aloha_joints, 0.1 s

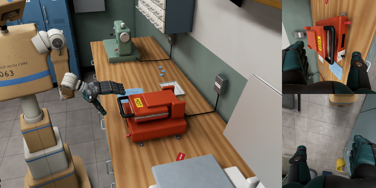R joints 56 15 60 18 -114 -81, 661 -242 214, 0 0 -100, 0 100 0, 156, tips 0 -96 181, 43 93 184, 14 93 184, -14 93 184, -43 93 184. L joints -3 -2 139 -56 -107 46, 332 450 231, 16 78 -61, -12 -60 -79, 156, tips 0 97 180, 43 -93 183, 14 -93 183, -14 -93 183, -43 -93 183. Torso joints 690. Camera 1400 131 1002, -75 36 -55, 44 90 -1
[-0.056, -0.027, 2.419, -0.972, -1.868, 0.804, 1.00, 0.000, 0.097, 0.180, 0.043, -0.093, 0.183, 0.014, -0.093, 0.183, -0.014, -0.093, 0.183, -0.043, -0.093, 0.183, 0.970, 0.269, 1.048, 0.307, -1.988, -1.415, 1.00, 0.000, -0.096, 0.181, 0.043, 0.093, 0.184, 0.014, 0.093, 0.184, -0.014, 0.093, 0.184, -0.043, 0.093, 0.184, 0.690]

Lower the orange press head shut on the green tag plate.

[-0.050, -0.018, 2.412, -0.967, -1.874, 0.810, 1.00, 0.000, 0.097, 0.181, 0.043, -0.094, 0.183, 0.014, -0.094, 0.183, -0.014, -0.094, 0.183, -0.043, -0.094, 0.183, 0.970, 0.269, 1.047, 0.307, -1.987, -1.415, 1.00, 0.000, -0.096, 0.181, 0.043, 0.093, 0.184, 0.014, 0.093, 0.184, -0.014, 0.093, 0.184, -0.043, 0.093, 0.184, 0.690]
